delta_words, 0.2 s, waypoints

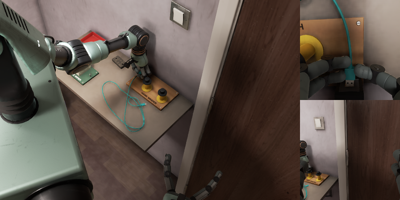R 140 860 390, 38 -7 92, 92 -4 -38, 126, tips 0 -75 146, 12 74 147, -12 74 147. L -20 1160 987, 2 100 -1, -66 2 75, 7, tips 0 14 129, 12 -7 131, -12 -13 130. Base. Camera 1195, 2 81 59, 100 -2 0

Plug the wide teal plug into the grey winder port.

R right 0 L right 1 away 1 tipaway 0 close 7t500491495i500508496m500508496
